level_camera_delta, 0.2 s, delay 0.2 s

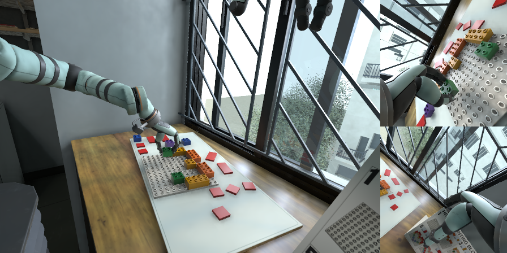R 82 -47 211, 0 100 0, 88 0 48, 81, tips 13 -10 103, 18 89 104, 3 90 105. L -63 295 592, -5 99 16, -95 0 -30, 25, tips 12 -21 104, 21 -59 105, 6 -59 105. Camera 356, 2 33 94, 100 -5 0

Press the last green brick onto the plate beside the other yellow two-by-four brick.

R501500500t500500500 L493523506501497501485t504466485i497518494m499517493
